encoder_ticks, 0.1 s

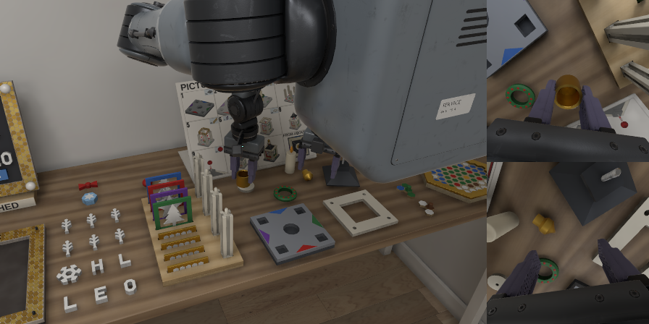R joints 80 27 -124 90 -51 -9 20, 442 -177 74, 0 0 -100, -74 -67 -1, 86. L joints 77 10 -115 78 -61 -7 114, 459 47 98, 1 0 -100, 71 70 0, 37. Torso joints 670. Base. Camera -377 420 749, 76 -34 -55, -40 -92 2
2956,2355,634,3067,1471,1948,2276,86,2927,2160,736,2940,1358,1965,3345,37,670,0,0,2048

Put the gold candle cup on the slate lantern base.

2958,2356,634,3069,1470,1948,2278,86,2929,2149,711,3028,1368,1925,3333,28,669,0,0,2048
